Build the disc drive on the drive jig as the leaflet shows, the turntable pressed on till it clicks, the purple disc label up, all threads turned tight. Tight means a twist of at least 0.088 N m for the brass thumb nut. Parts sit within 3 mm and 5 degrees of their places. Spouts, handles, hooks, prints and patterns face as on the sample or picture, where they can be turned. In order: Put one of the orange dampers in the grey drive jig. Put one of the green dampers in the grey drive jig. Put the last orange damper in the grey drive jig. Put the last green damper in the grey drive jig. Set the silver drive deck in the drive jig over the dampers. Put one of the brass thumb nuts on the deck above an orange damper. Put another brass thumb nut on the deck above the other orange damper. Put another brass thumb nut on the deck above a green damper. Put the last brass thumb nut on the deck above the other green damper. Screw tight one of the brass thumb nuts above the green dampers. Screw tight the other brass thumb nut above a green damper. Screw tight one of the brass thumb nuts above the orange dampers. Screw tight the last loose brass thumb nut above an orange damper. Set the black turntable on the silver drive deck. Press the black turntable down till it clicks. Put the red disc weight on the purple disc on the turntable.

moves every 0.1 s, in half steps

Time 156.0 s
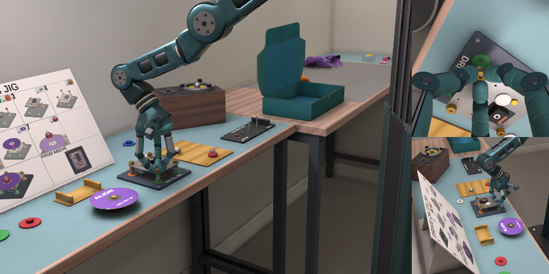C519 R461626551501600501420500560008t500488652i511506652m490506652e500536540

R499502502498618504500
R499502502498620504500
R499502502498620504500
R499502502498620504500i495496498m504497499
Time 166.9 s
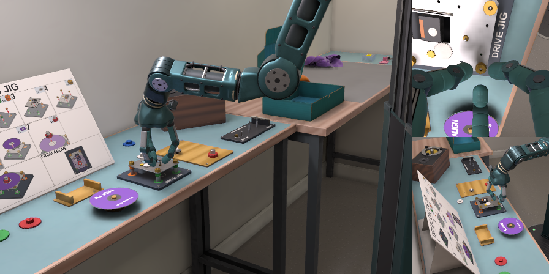C519 R461621552500600500553500415021t500481653i517510653m483510653e535563522

R507500518500484500500
R513500525499478502500
R514498532500474500500
R517500536500470500500
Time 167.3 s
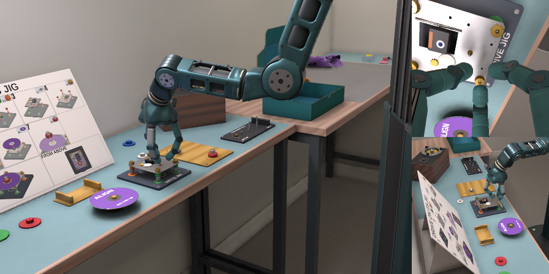C519 R464621557500600500565500424021t500481653i517510653m483510653e538564523

R514500532500472500500
R512500527500476500500
R508500521500482500500
R507500514500488500500
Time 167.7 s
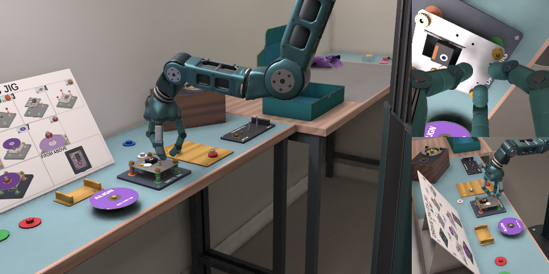C519 R466621562500600500577500436021t500481653i517510653m483510653e540565525

R504500506
hold
hold
B501500500
B509500500
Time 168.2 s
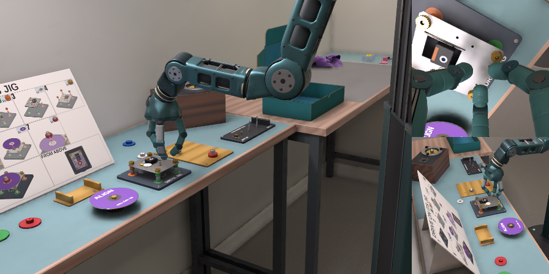C519 R466621563500600500577500437021t500481653i517510653m483510653e540565525

B524500500
B540500500
B549500500
B548500500
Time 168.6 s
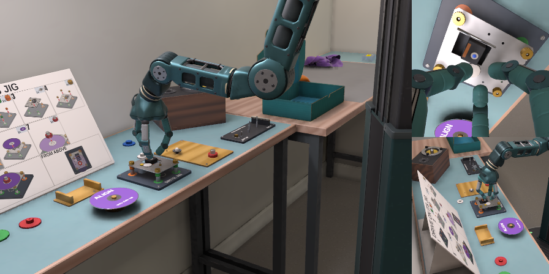C519 R453620564500600500577500437021t500481653i517510653m483510653e527565526

B538500500
B521500500
R515492500
hold
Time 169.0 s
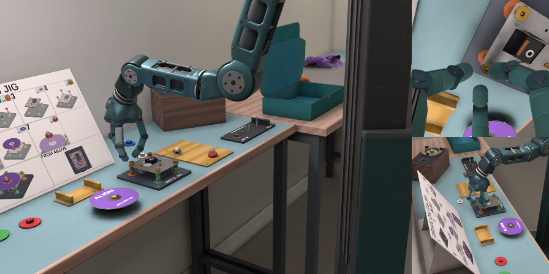C519 R441622565501600500577499437021t500481653i517510653m483510653e516565527

hold
hold
hold
hold
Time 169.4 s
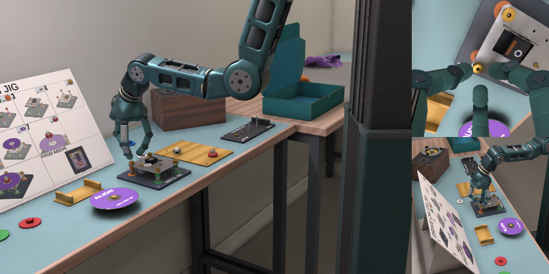C519 R443621565500600500577500437021t500481653i517510653m483510653e517565527

hold
hold
R504498500500496500500
R501504498500492500500
